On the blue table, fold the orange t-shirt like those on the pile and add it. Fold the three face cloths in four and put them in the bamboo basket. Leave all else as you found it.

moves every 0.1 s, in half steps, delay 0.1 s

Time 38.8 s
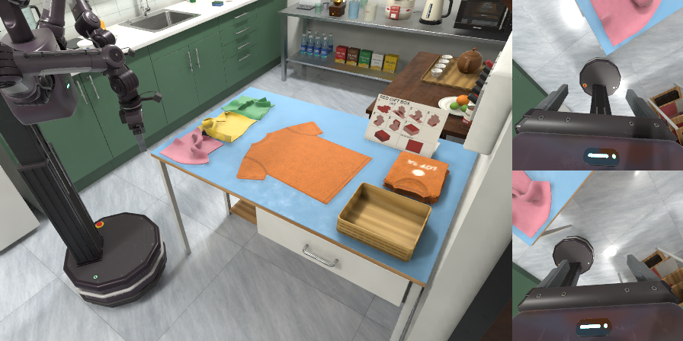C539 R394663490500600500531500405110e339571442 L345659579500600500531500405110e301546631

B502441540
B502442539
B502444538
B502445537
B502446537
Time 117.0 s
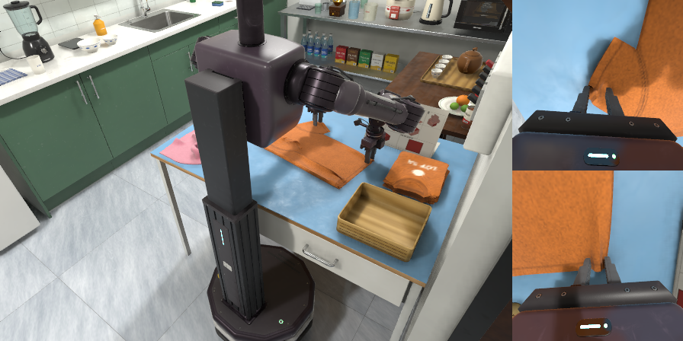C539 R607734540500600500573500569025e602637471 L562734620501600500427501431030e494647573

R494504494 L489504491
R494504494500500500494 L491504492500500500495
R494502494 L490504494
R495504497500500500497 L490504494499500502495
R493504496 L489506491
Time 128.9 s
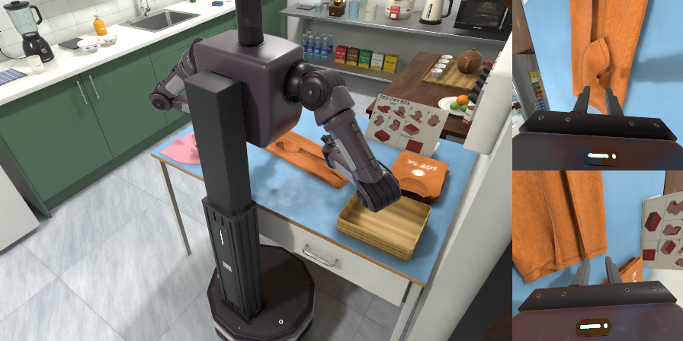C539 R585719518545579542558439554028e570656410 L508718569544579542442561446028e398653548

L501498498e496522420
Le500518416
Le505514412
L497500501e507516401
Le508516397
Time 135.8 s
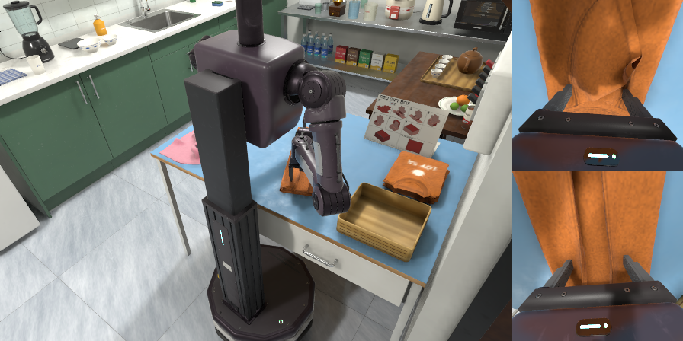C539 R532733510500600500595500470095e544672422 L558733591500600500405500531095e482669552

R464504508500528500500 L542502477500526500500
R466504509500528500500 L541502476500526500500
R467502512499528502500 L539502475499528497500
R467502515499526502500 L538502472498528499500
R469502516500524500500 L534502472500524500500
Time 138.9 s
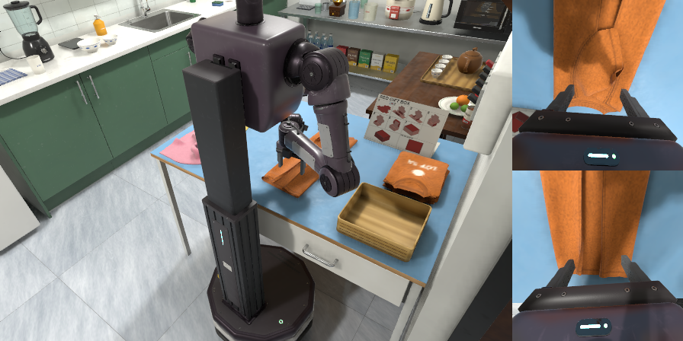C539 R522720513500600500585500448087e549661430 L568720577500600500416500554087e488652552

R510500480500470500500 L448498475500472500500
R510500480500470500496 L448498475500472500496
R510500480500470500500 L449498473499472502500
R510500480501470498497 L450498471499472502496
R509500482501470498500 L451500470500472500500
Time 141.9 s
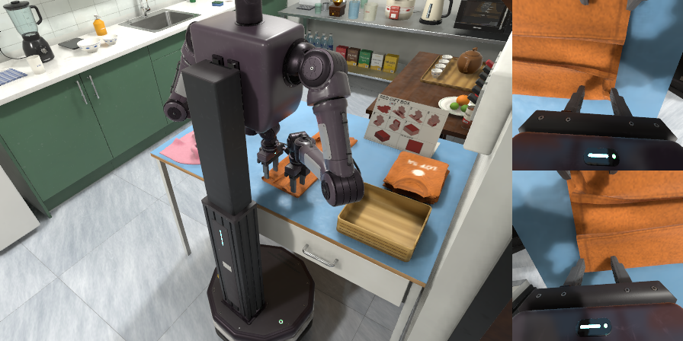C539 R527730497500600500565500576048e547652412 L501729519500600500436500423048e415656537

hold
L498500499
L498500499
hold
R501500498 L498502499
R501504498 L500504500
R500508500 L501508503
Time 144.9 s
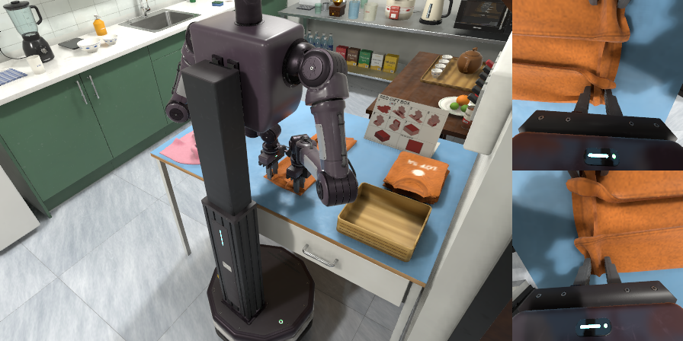C539 R528733498500600500565501576025e543654413 L502733521500600500436500424026e417657536

R503504502 L502504504
R503504502500500500493 L502502504500500500494
R504504505 L502504504
R503504502500500500495 L501504503500500500494
R503504502 L502504504
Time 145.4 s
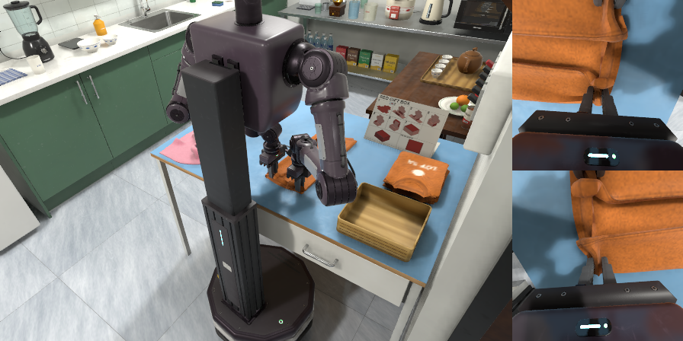C539 R529733499500600500565500576011e543654413 L503733521500600500436500423011e417657536

R503506502500500500496 L502504504500500500497
R505504503 L502504504
R503504502 L502504504
R503504502 L502504504
R505504503 L502504504
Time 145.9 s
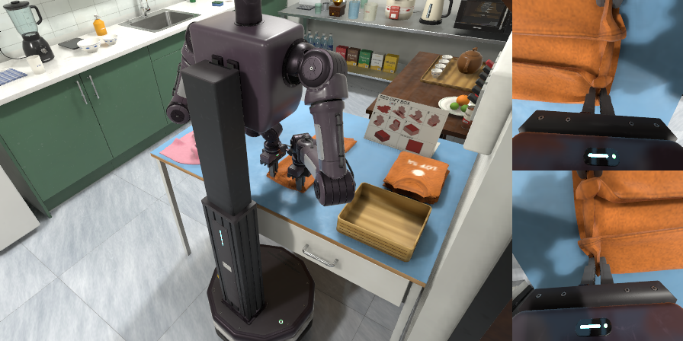C539 R529733500500600500565500576008e542654414 L504733522500600500436500424008e418657535

L501506503
hold
R500506500 L499504502
hold
hold
R500504500
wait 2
R504492505501500498500 L502492504
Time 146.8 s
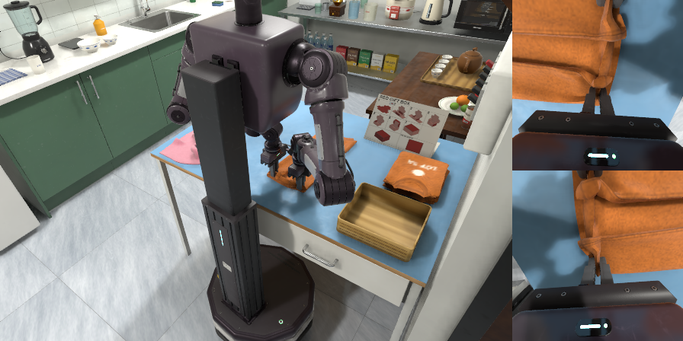C539 R530733500500600500565500576008e542654414 L504733523500600500436500423008e418657535

R510480511503500495500 L508480510504500498500
R516466517506500494500 L514466516506500494500
R518454520508500495500 L517454522508500495500
R520448524509500494500 L520448524509500494500
R524446526510500492500 L522446525509500494500
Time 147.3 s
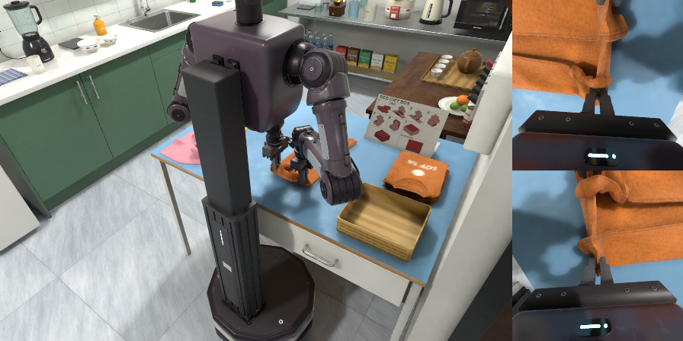C539 R534723505505600505564493576008e548654415 L508723528505600506436507424008e418657537

R524448529510500492500 L523448528509500494500
R524448529507500493500 L526448530509500494500
R525450532507500493500 L525450532510500492500
R527452533510500492500 L525452532510502492500
R527454533509500494500 L527454533507502493500
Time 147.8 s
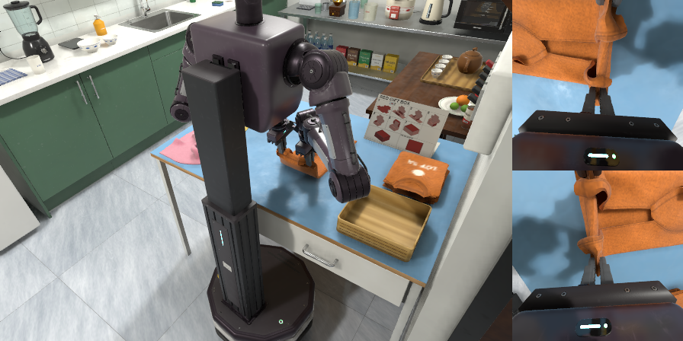C539 R541711513511599512564483575008e553655417 L515711535511599513436517425008e420658539

R528454534506500494500 L528454534506500494500
R528452534506500494500 L529452532505500496500
R531450538506502494500 L532450536507500497500
R532450539505500496500 L532452539507500497500
R534452540505500496500 L533452542505500496500
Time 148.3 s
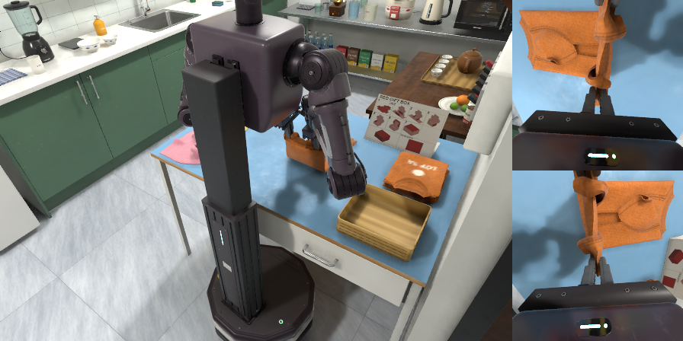C539 R549697523516597518563476574008e552658424 L523698545515597518437524426008e426661535

R535456543505500496500 L533456542505498496500
R535462543505500496500 L533462542505498496500
R536470541505500496500 L536470541505500496500
R536478541503500495500 L536478541505500496500
R534490540501500498500 L533490542501500498500
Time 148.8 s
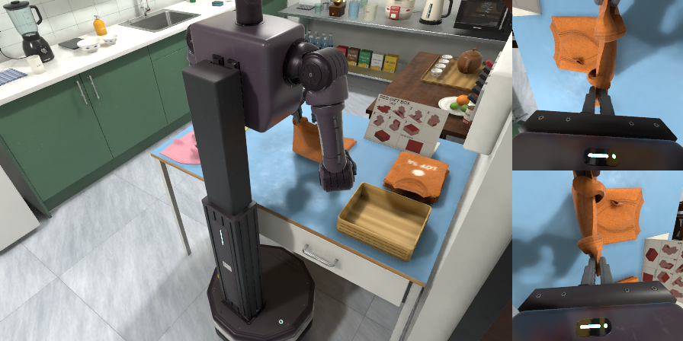C539 R560687536519596522562470573008e548663438 L534687558519596522438529427008e441665533

R533502542496500502500 L533502542496500502500
R535514543494500506500 L534514540494500506500
R536524544491500506500 L535524543493500507500
R535534543490500508500 L535532543490500508500
R536538541490500508500 L536538541490500508500
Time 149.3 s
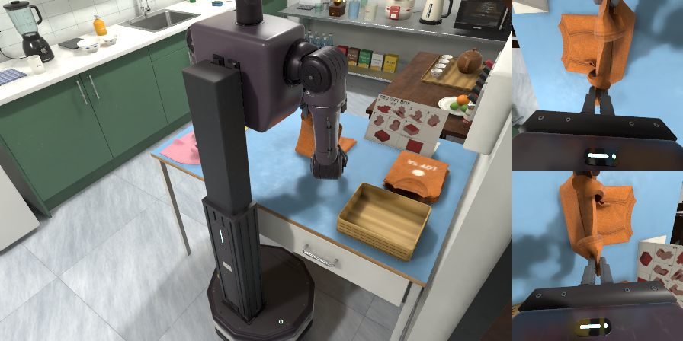C539 R570692548514598516563479575008e543665456 L544692570513598515437520425008e457665532

R534542540491500506500 L534542540491500506500
R532544539491502506500 L532542539491500506500
R529542537490502508500 L531542538490500508500
R528540534490500508500 L529542537490500508500
R528542534490500508500 L527542533490500508500
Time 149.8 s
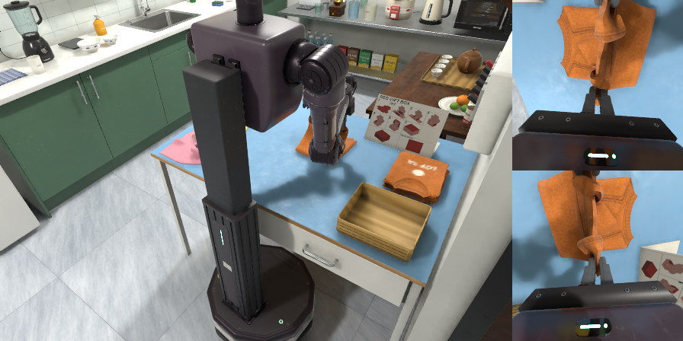C539 R580704559506600506565492576008e545663472 L554705581505600506435507424008e472662538

R527544533489500510500 L526544530489500510500
R526546530489500510500 L526546530489500510500
R527548528489500510500 L523546531489500510500
R524550529489500510500 L524548529488500509500
R523550528489500510500 L523550528488500509500
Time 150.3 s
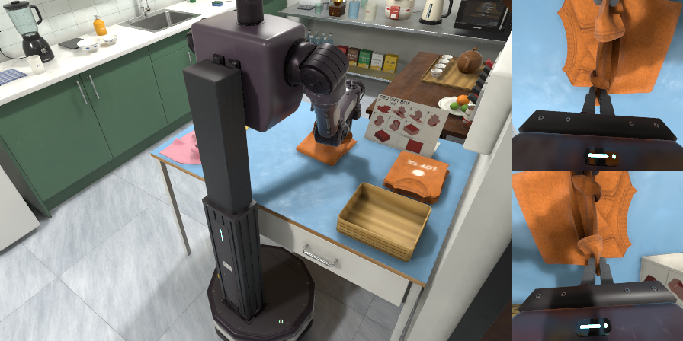C539 R587718568496600494565507576008e552655489 L561718590495600494435492424008e486654548

R518544520490500508500 L518546520490500508500
R514536516491500506500 L514538516493500507500
R508528510495500504500 L508526510495500504500
R505516503496500502500 L501514506496500502500
R499506497 L497506501
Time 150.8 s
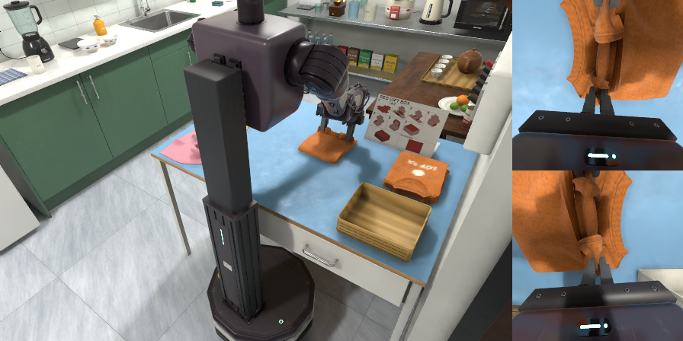C539 R592728573489599487564517575008e560642503 L565728595488598486436482425008e499640559

hold
hold
hold
hold
hold
L493496496
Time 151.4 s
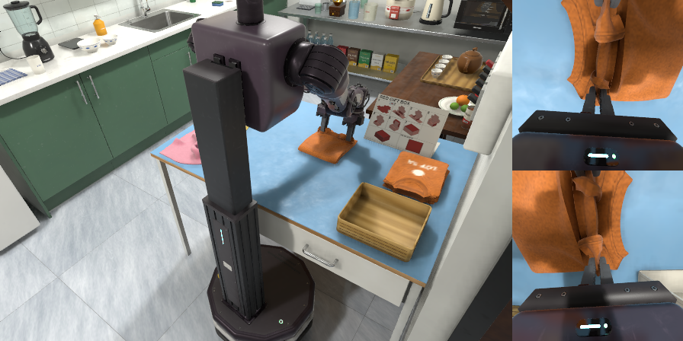C539 R591728573490599487564517575008e561641504 L566728595489598487436482425008e500639559

R497494493 L491494495
R495494492
hold
hold
hold
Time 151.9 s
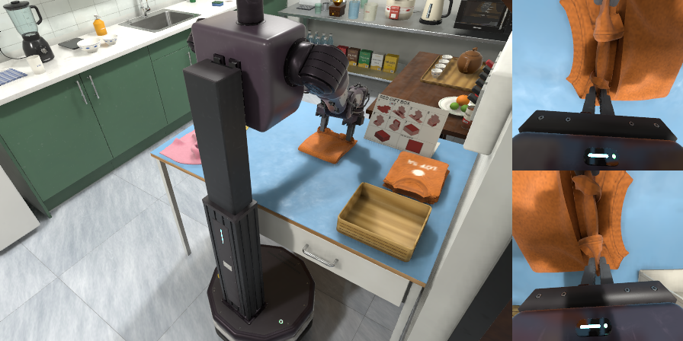C539 R591728573490599487564517575008e560642503 L565728595489598487436482425008e499640559

hold
R498496496500500500514 L495496497500500500515
R498494496500500500532 L495494497500500500533
R499492497 L497492498
R501492498 L500490500
R502490501 L501488503
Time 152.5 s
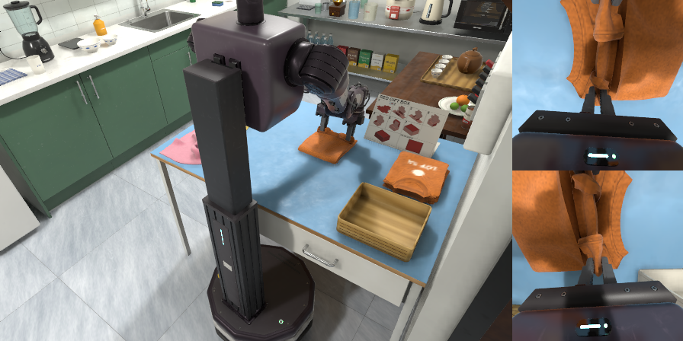C539 R592727573490599487564517575022e560642503 L565727595488598486436482425016e499640559

R503486502 L501486503
R503480502503500499500 L501482503503500499500
R502474501504500498500 L501476503505500496500
R500468500505500496500 L499466502506500494500
R500460500506500494500 L498460499505500496500
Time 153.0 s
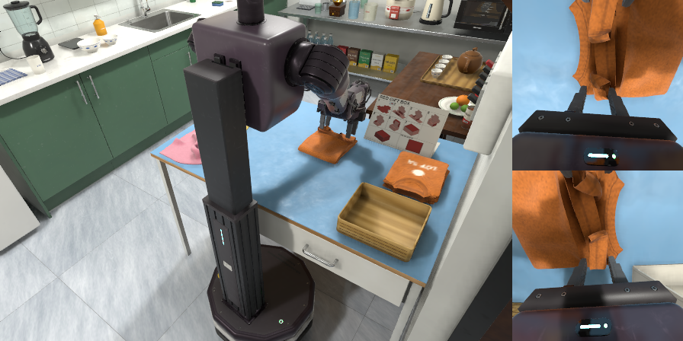C539 R593722575491599489564514575040e560644501 L567722597491599489436486425041e497643558

R499460497505500496500 L497460498505500496500
R499466497504500498500 L497466498
R499482497 L498482499
R499494497 L498494499
L498498499
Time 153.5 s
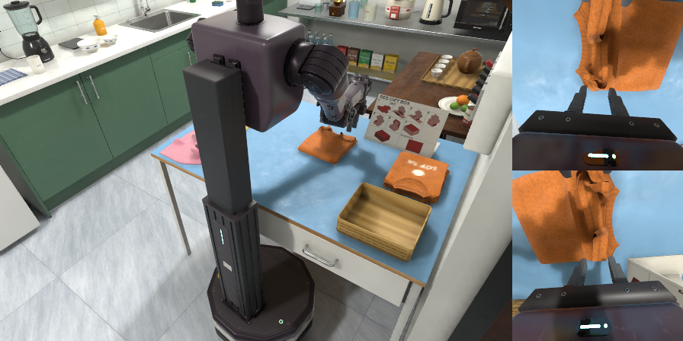C539 R593715575493599492564511576040e558647498 L567716597493599491436489424041e494646555

L498496499501500498500
hold
hold
hold
L497500498
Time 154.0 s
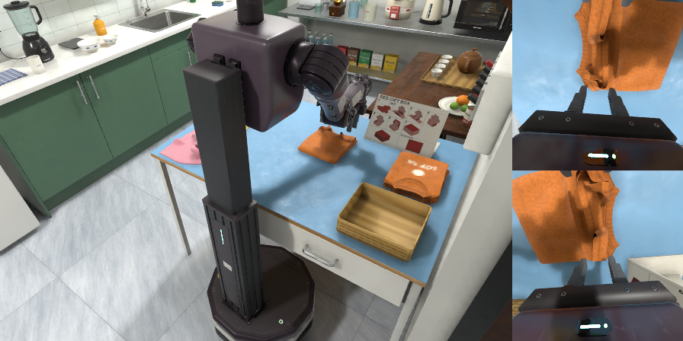C539 R593715575493599492564511576040e558647498 L567715597493599492435489424041e494647555

R498498499 L498500499
R497498501 L498502499
hold
R498498499
R499498497
hold
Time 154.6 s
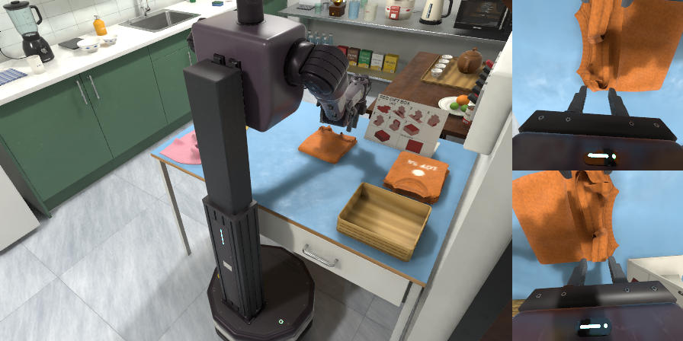C539 R593716575493599492564511576040e558647498 L567716597493599492435489424041e494646555

R494498491503500499500 L494498491
R483498482504500500500 L487498480504500498500
R472500469509500501500 L476498466505500496500
R462500458513500501500 L466498456506500494500
R467500463512500503500 L470498461506500494500
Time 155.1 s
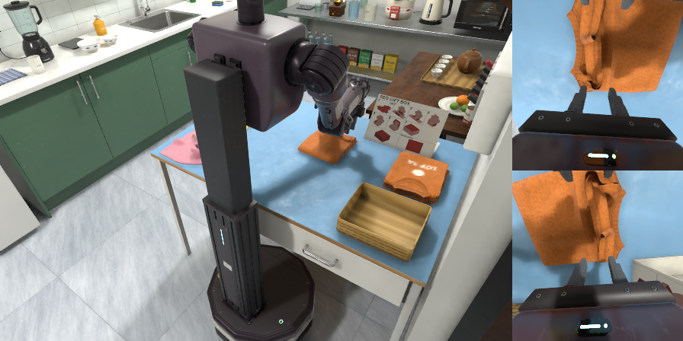C539 R589716571493600497564507576040e554652493 L563716593495600494435493424041e489651551

R484498481506500501500 L485500479
hold
Re514494508
R495502497500500500503 L498500496502500501503
R476500474509500501500 L479498473505498496500
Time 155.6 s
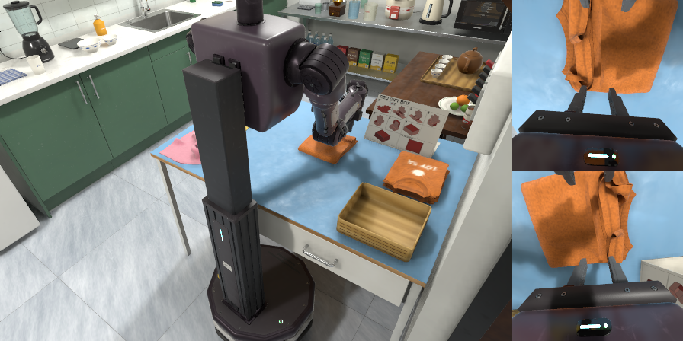C539 R586716568492600501564504576040e549657486 L561716589497600496435495424041e484656547

R461498457515500502500e462524458 L464498456507498493500
R472498466e481512477 L472498466505500496500
R490498489e504498500
R500502500502500501500e509496508 L500504500
R488504485506500501500e484508483 L488506485504500498500
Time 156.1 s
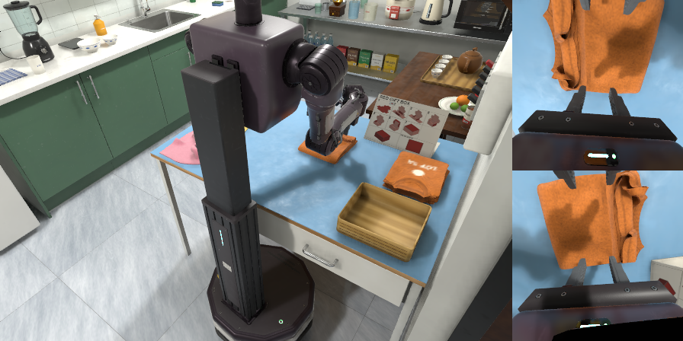C539 R581716562491599509564499577043e544661480 L556716583500600500436500423044e476660541

R468504464513500501500e456518457 L469502459509500494500
R453506450514500500500 L455504444509500494500
R454512448511500497500 L455512444507500493500
R462526455508500495500 L461526452507500493500
R468538461506500494500 L464536459506500494500
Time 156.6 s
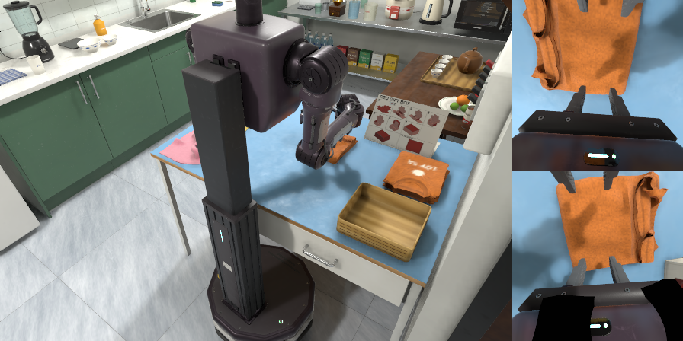C539 R571720550493598519564490576043e535665463 L546720570506599508436510424044e458665535

R473538467505500496500 L470538465505500496500
R477532472505500496500 L474534470505500496500
R482524480505500496500 L479524477
R486516484 L484516483501500498500
R492508490 L492508490501500498500
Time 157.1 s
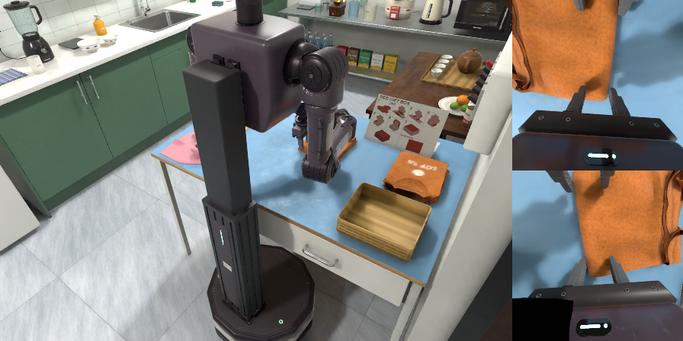C539 R565728544497597523564484575043e538666449 L540728563509599511436515424044e447665537

hold
hold
hold
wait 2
L500498500
hold
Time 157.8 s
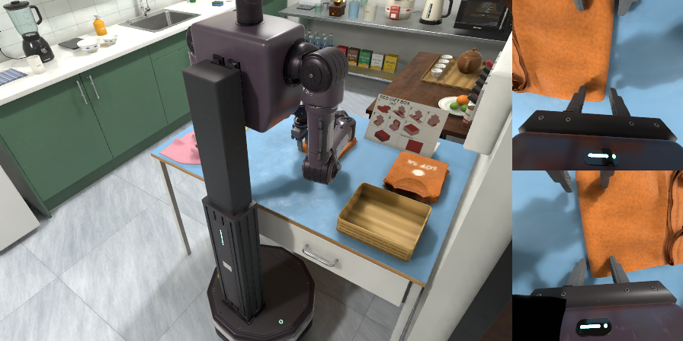C539 R565728543497597523564485575043e538666449 L540728563510599512436515424044e447665537

L500496500
hold
hold
hold
R500506500 L498506499
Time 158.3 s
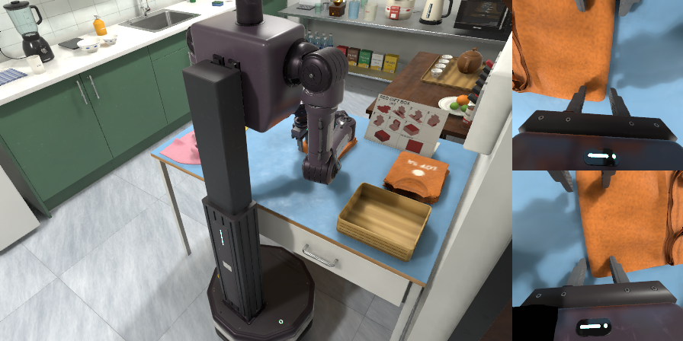C539 R565728543497597523564485575043e538666449 L540728563510599512436515424044e447665537

R500512500 L498514499
R500514500 L498516499503502499500
R498514499 L498516499
R498510499 L498512499500500500500
R498506499 L498508499
